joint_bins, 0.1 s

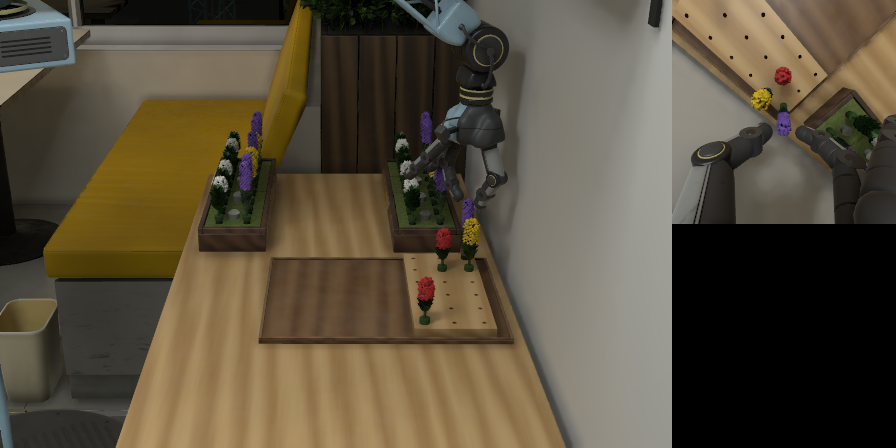R joints 42 73 22 61 -28 51 -118, 789 -446 157, 0 0 -100, -20 98 1, 30, tips 0 -28 176, 30 125 157, 0 26 178, -30 126 156. Torso joints 749. Base. Camera -223 -1707 780, 46 80 -39, 87 -50 0

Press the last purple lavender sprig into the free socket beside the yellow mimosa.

128 129 128 127 128 128 128 48 128 128 128 128 128 128 128 127 128 128 128 128 128 128 128 128
